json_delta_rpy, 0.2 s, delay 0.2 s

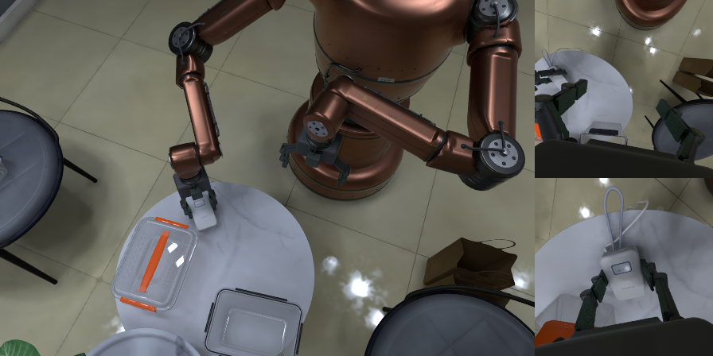R 661 -354 23, 12 12 -99, -69 73 0, 67. L 549 -43 298, 0 0 -100, 0 100 0, 138. Camera 1071 22 1293, -42 -15 -90, -37 93 1

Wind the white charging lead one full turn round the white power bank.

{"right": {"position": {"x": -1.8, "y": 5.0, "z": 16.6}, "rotation": {"roll": 0.1, "pitch": 0.0, "yaw": 0.4}, "grip": 0.40}, "left": {"position": {"x": -1.1, "y": 8.4, "z": -5.0}, "rotation": {"roll": -3.5, "pitch": -1.5, "yaw": -2.7}, "grip": 0.96}}
